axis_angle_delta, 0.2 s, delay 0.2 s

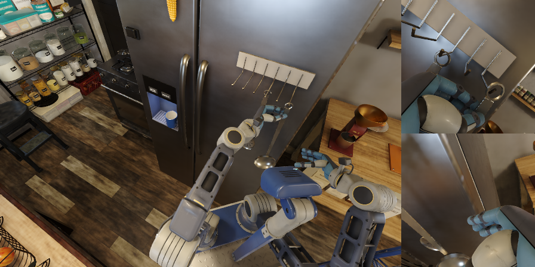R 244 -222 1331, 67 61 -43, 54 -79 -28, 81, tips 13 -10 103, 18 89 104, 3 90 105, -11 90 102. L 364 -176 1439, -26 -97 0, -96 26 -4, 0, tips 13 -34 103, 19 -44 104, 6 -43 105, -9 -35 47. Camera -1 235 1900, 60 -20 -78, -27 -96 4

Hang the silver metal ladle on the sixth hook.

right position: 0.0 0.0 0.0
left position: 1.2 -1.2 -1.3; rotation: -0.98 -0.20 0.03 0.7; thumb: 0.3 -2.6 -1.4; index: -0.2 1.2 -0.5; middle: -0.2 1.4 -0.9; ring: 0.0 0.0 0.0
